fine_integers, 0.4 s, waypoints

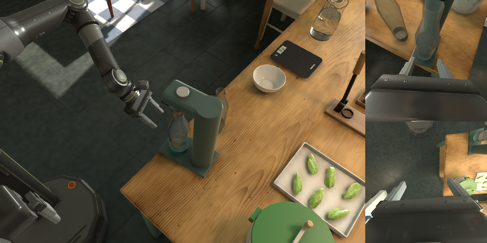R 599 81 630, 0 0 -100, 0 100 0, 110. L 372 556 190, 63 24 -74, 39 -92 3, 58. Camera 826 194 1097, -35 39 -85, 74 67 0
59861,8056,62997,10,-31383,41,11000,37181,55577,19031,-27678,-5836,-10763,5812

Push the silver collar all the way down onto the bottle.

59788,8172,63093,15,-31402,18,11000,37079,54183,26031,-25552,-8954,-9690,848
